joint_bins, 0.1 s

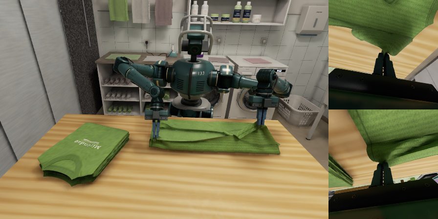R joints 115 32 -116 102 -101 56 -116, 558 -106 86, 52 11 -85, -21 98 0, 4. L joints 92 68 -66 106 85 -104 47, 462 363 176, 28 6 -96, -21 98 0, 4. Torso joints 258. Base. Camera 1283 101 621, -86 -20 -46, -23 97 2

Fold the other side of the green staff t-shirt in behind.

129 131 128 133 124 127 132 0 127 133 130 137 131 128 132 14 128 128 128 128
